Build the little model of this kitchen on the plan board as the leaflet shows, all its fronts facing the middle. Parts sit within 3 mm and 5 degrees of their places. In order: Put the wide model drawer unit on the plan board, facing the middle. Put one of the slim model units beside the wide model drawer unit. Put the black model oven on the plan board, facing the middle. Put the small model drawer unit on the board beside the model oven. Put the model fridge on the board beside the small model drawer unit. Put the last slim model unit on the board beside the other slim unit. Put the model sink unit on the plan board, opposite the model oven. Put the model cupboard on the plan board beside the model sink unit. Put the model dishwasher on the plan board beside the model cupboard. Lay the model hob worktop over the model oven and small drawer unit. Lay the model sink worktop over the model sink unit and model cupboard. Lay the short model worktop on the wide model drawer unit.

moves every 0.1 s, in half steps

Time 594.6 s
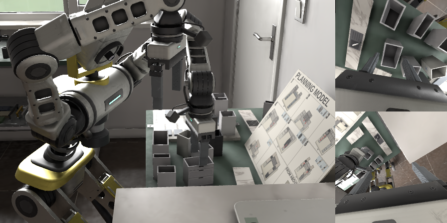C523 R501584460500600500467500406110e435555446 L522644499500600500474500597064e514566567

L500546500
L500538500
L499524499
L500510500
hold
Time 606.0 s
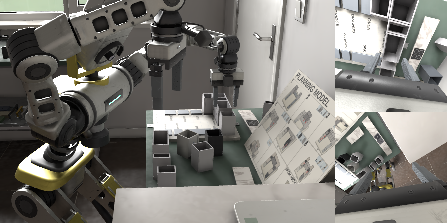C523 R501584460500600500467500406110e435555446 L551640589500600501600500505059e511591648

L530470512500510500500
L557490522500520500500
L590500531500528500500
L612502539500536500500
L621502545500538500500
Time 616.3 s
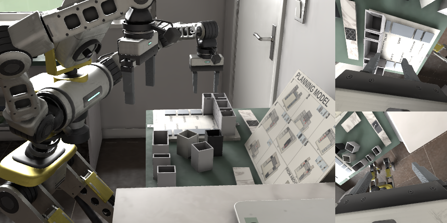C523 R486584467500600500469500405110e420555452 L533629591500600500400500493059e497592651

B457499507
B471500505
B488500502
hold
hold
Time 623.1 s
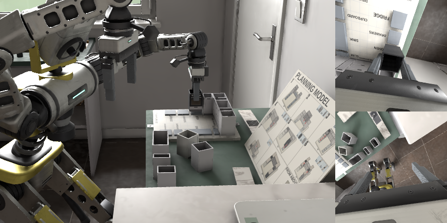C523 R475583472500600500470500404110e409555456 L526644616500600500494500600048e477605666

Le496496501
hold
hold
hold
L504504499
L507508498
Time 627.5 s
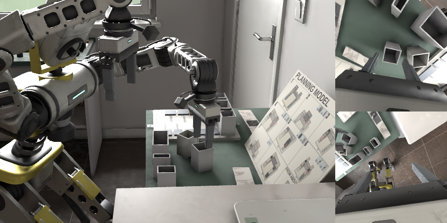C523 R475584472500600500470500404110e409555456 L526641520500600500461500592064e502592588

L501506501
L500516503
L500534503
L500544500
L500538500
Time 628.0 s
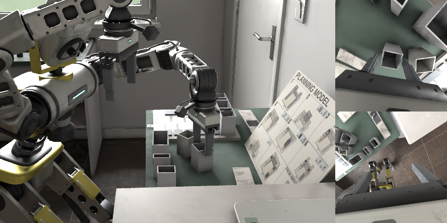C523 R475584472500600500470500404110e409555456 L526649520500600500461500592064e503595589

L500524500
L500510500
hold
hold
L500500500500500500480
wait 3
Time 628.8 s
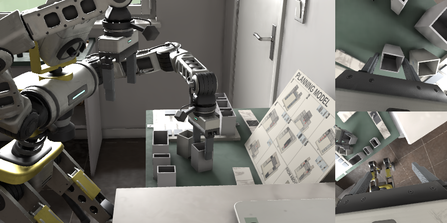C523 R475584472500600500470500404110e409555456 L526651520500600500461500592062e503597589

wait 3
L500500500500500500494
hold
hold
L500482500
L499460501500498500500
L497428514500486500500
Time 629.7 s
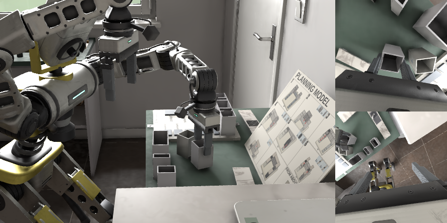C523 R475584472500600500470500404110e409555456 L526647520500600500461500592048e503595589

L496404535500470500500
L491396567500444500500
L489406595500422500500e486440586
L486438609500410500500e483452604
L483472615501404501500e482474611
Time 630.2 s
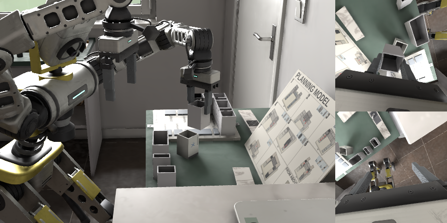C523 R475584472500600500470500404110e409555456 L524623540501600500417501556048e499581607

L485494616500402503500e479488611
L486500615500402503500e472494609
L483502615501402501500
L483502615501404501500
L486500615501404501500
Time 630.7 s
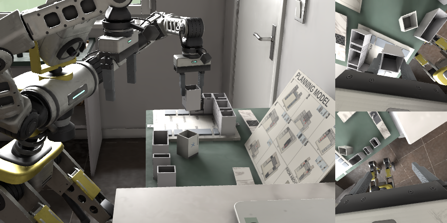C523 R475584472500600500470500404110e409555456 L519623572500600500406500467048e491580637

L486500615501402501500
L485502613501402501500e445522586
L485502613500404500500e442528580
L486500612503406500500
L487500605501412501500
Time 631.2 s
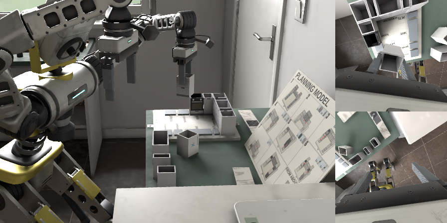C523 R475584472500600500470500404110e409555456 L515623603500600499469500405048e476588660

L490504579501432501500
L492510551503456500500
L498534525503478500500
L500562508
L501582501
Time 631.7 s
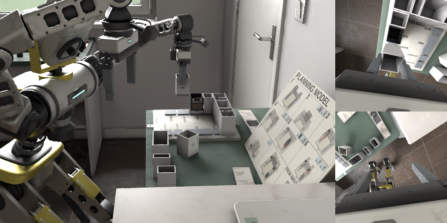C523 R475584472500600500470500404110e409555456 L514630615500600500505500400048e470598668

L500584500
L500562500
L500536500
L500516500
L500504500
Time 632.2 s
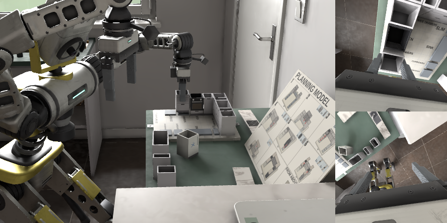C523 R475584472500600500470500404110e409555456 L514645616500600500505500400048e469603670

hold
hold
L501500499
L504504499
L506508500
L506510500
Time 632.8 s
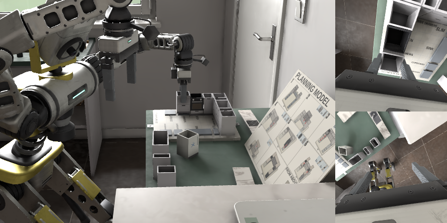C523 R475584472500600500470500404110e409555456 L515646615500600500505500400048e469603670

L503510500
L500512500
L499510501
L500506500
hold
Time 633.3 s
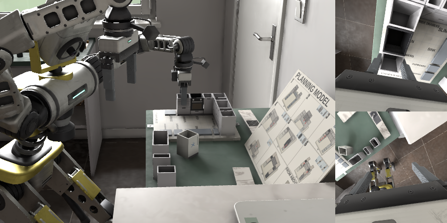C523 R475584472500600500470500404110e409555456 L515648615500600500505500400048e469604670

hold
hold
L500500500500500500512
hold
hold
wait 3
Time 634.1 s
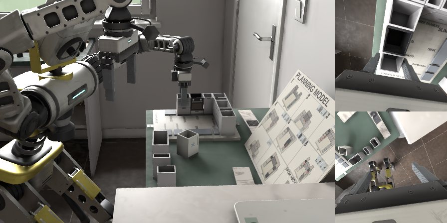C523 R475584472500600500470500404110e409555456 L515648615500600500505500400060e469604670

L500480500e499488499
L500460500e500482497
L500450497e503480494
L500452492500496500504
L501470465500488500500
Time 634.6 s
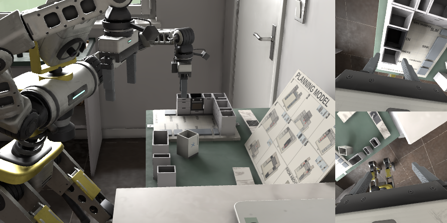C523 R475584472500600500470500404110e409555456 L515639614500600500506500400064e470599669

L502490432500480500500
L503500400500472500500
L502500377500466500500e558430423
L502500368500464500500
L504500367500462500500
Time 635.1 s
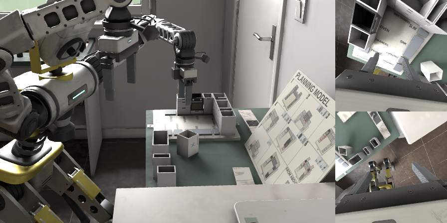C523 R475584472500600500470500404110e409555456 L515637587500600501533501405064e484584651

L505502366497462500500
L505502366497462500500
L504500367499462499500e532466378
L502500371499464499500
L503502397499470499500
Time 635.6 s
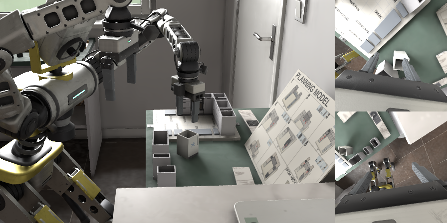C523 R475584472500600500470500404110e409555456 L516637551500600501564501423064e494574619

L503506425497478500500
L502516460499488499500
L501524487
L503516500
L501504501
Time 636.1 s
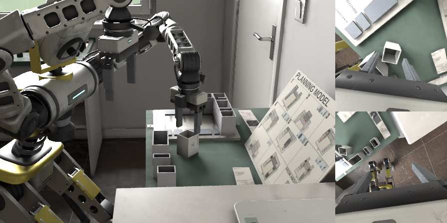C523 R475584472500600500470500404110e409555456 L516641540500600500571500430064e496575608

hold
L500500500
hold
L500508500
L500518500
L500534500
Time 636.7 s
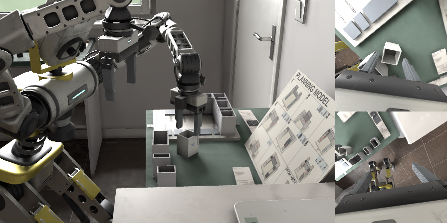C523 R475584472500600500470500404110e409555456 L516643540501600500571500430064e497576609

L500544500
L500538500
L500522500
L500510500
hold
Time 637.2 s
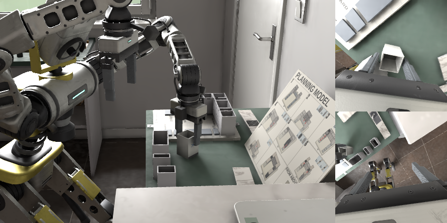C523 R475584472500600500470500404110e409555456 L516651540500600500571500430064e498579608

hold
L500500500499500501480
hold
L500500500500500500500
hold
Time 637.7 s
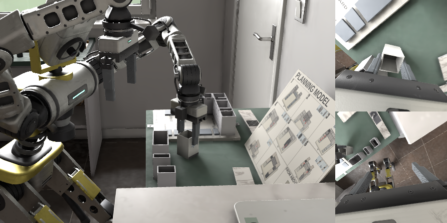C523 R475584472500600500470500404110e409555456 L516651540500600500571500430048e499579608

hold
L500500500500500500494
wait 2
L500482500
L500462503
L497430517500504500500
L492406537500510500500
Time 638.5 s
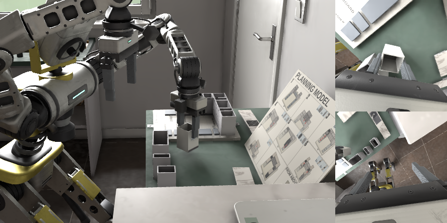C523 R475584472500600500470500404110e409555456 L516643542500600500570500429048e497576610

L485398570500520500500
L479406599501530501500e460476595
L476438616501534501500e459494608
L475470623501534501500
L476492625501536501500
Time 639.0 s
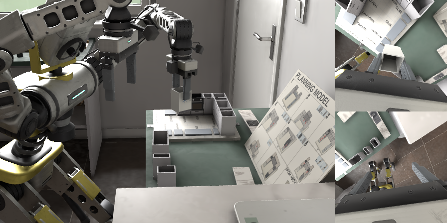C523 R475584472500600500470500404110e409555456 L511623568500600499550499413048e487573636

L475500623501536501500
L474502625501536501500
L475500623501536499500
L475502621503534500500
L478502612501532501500
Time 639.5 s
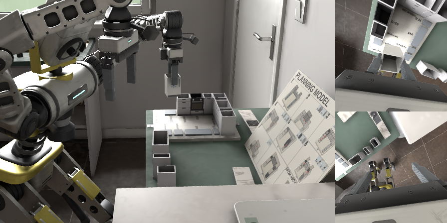C523 R475584472500600500470500404110e409555456 L504622602500600500518500402048e473590663

L484506582501524501500
L489514551501514501500
L496538524503508500500
L499564507
L500580500500500500500
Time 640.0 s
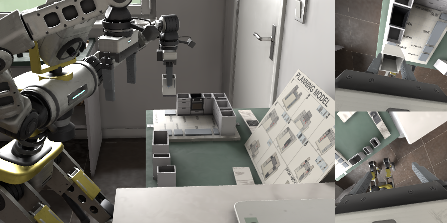C523 R475584472500600500470500404110e409555456 L501631615500600500505500400048e466603671

L500582500
L500562500
L500536500
L500514500
hold
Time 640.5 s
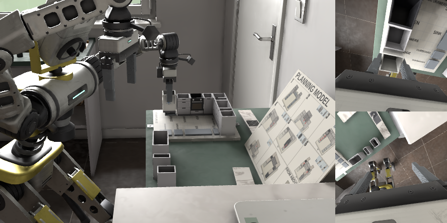C523 R475584472500600500470500404110e409555456 L501645615500600500505500400048e464608673

L500500500
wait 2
L503502500
L506506500
L508508500
L506510500
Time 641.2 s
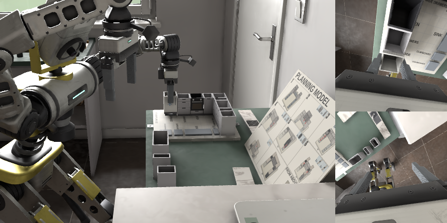C523 R475584472500600500470500404110e409555456 L502646615500600500505500400048e464608673

L500512500
L497512500
L500508500
hold
hold
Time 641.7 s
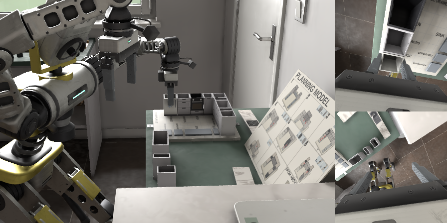C523 R475584472500600500470500404110e409555456 L502648615500600500505500400048e464609673

L500500500500500500512
hold
hold
hold
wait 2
L500480500
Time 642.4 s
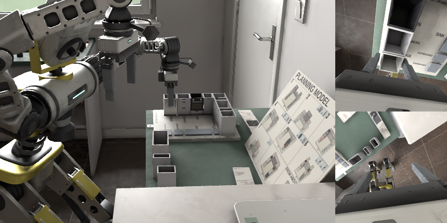C523 R475584472500600500470500404110e409555456 L502648615500600500505500400060e464609673

L500460500
L500450497e506474494
L500452492500504500504
L498470465500516500500
L498492431500530500500
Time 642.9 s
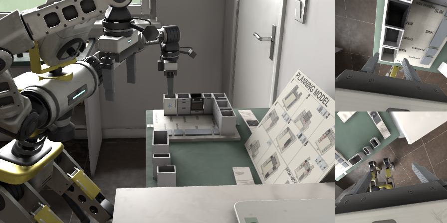C523 R475583472500600500470500404110e409555456 L502637611500600500500500400064e467602671

L496500398500542500500
L492500376500552500500
L492500367500556500500e572424406
L492500364499556501500e568434393
L492500364497558500500e563450386
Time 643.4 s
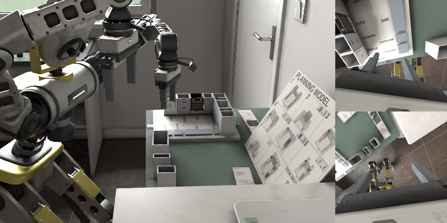C523 R475584472500600500470500404110e409555456 L501637579500600501454501411064e485583649

L492500364497558500500e556466379
L494500366497556500500e548478373
L494500366497556500500e538488372
L492500364499558499500e528496368
L492500364499558499500e518506367
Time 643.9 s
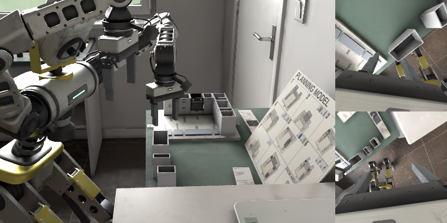C523 R475584472500600500470500404110e409555456 L498637542500600501415500448064e497577613

L495500364497558500500e507514370
L497500369497556500500
L495502381499550499500
L496506404499540499500
L499516441499524499500
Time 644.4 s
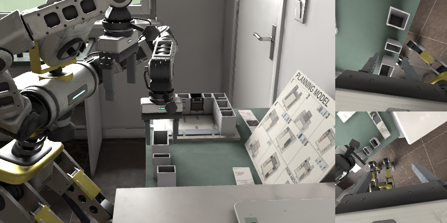C523 R475584472500600500470500404110e409555456 L496638509500600500400500493064e496582581

L501524476499510499500
L503518494
hold
L503500500500500500500
hold
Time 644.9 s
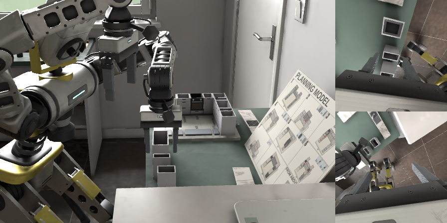C523 R475584472500600500470500404110e409555456 L496641506500600500400500498064e495585578

hold
L499506501
L500516503
L501534501
L500546500
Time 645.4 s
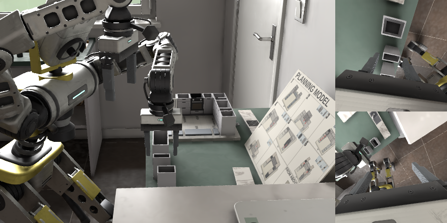C523 R475584472500600500470500404110e409555456 L496645506500600500400500498064e496586578

L499538499
L500522500
L500510500
hold
hold
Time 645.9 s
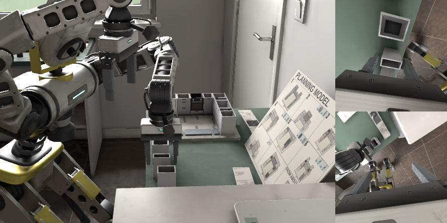C523 R475584472500600500470500404110e409555456 L496651506500600500400500498064e497589578

L500498500500500500480
hold
L500500500
hold
hold
L500500500500500500494
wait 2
L500482500
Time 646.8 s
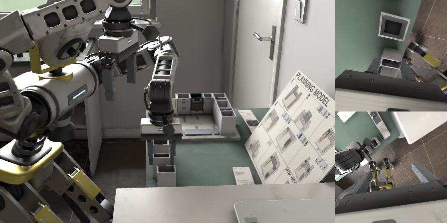C523 R475584472500600500470500404110e409555456 L496651506500600500400500498048e497589578

L503460503500502500500
L512428517500512500500
L525404538500524500500
L545406569500544500500
L561426592500560500500
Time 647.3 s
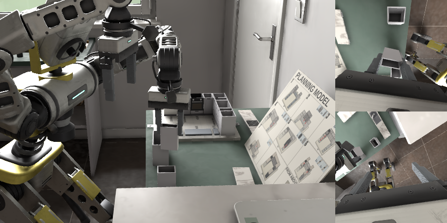C523 R475584472500600500470500404110e409555456 L504630517500600500403500523048e497582586

L571458605500568500500e518498593
L572484606501572501500e517510592
L571498608503572500500
L571502608501572499500
L571502608501572499500
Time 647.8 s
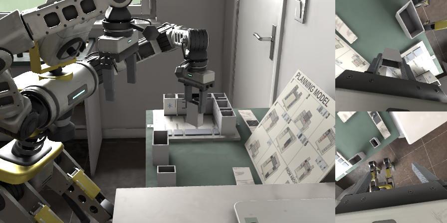C523 R475584472500600500470500404110e409555456 L524626547500600500439501579048e502586612

L572504606500572500500
L571520605501570501500
L567540598501566499500
L549564573501552499500
L530578546501534499500e496532535
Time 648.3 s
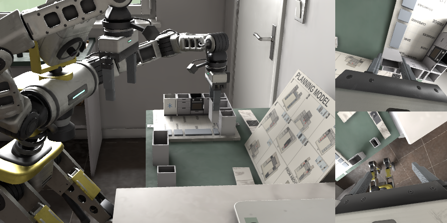C523 R475584472500600500470500404110e409555456 L540637571500600500491500600048e501596629

L514564522501516499500
L506538506500504500500
L500518497
hold
hold
hold
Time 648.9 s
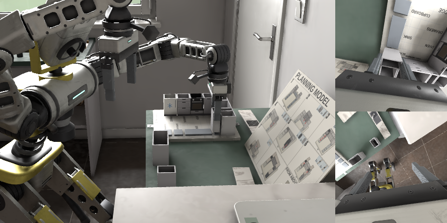C523 R475584472500600500470500404110e409555456 L541645573500600500495500600048e501599632

L500498500
hold
L503502500
L507506501
L506510500
L503512500
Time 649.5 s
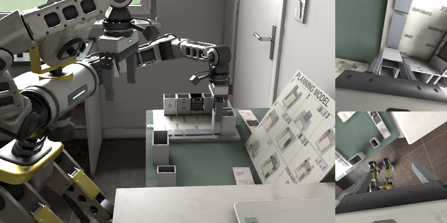C523 R475584472500600500470500404110e409555456 L542646573500600500495500600048e501600632

L500512500
L499510501
L500506500
L500504500
hold
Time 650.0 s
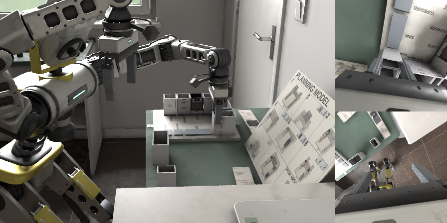C523 R475584472500600500470500404110e409555456 L542648573500600500495500600048e501601632

hold
L500498500500500500512
hold
hold
hold
L500480500
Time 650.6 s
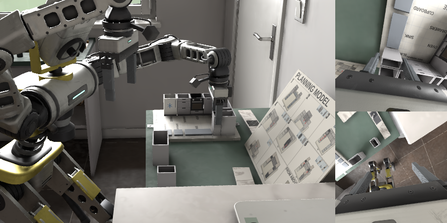C523 R475584472500600500470500404110e409555456 L542648573500600500495500600060e501601632

L500460500
L499452499
L491456494500494500504
L470472476500472500500
L447490454500448500500e498482490
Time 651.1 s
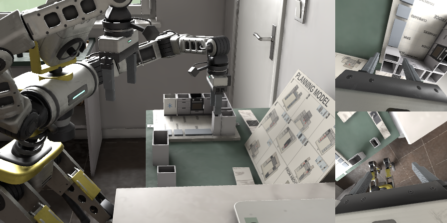C523 R475584472500600500470500404110e409555456 L539637571500600500485500599064e501596630

L424498435500428500500e493456482
L408500425500414500500e492448470
L401500421500408500500e497458460
L403502419499406501500e499466449
L401500418499404501500e496464441
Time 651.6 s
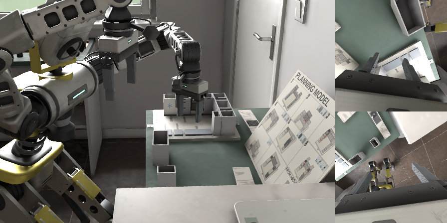C523 R475584472500600500470500404110e409555456 L515637551501600500420500560064e500585621

L400500417499404501500e492460431
L415502429499420501500e489464437
L438506449499440501500
L466514472500464500500
L487522490500486500500
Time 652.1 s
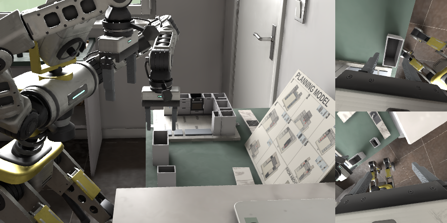C523 R475584472500600500470500404110e409555456 L495639534500600501400500499064e498577606

L499518499
hold
hold
L500508500
L500518500
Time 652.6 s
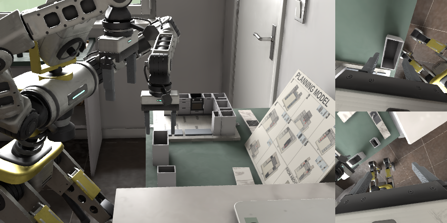C523 R475584472500600500470500404110e409555456 L495642534500600500400500498064e498578606

L501534501
L500544500
L501538499
L500524500
L500510500
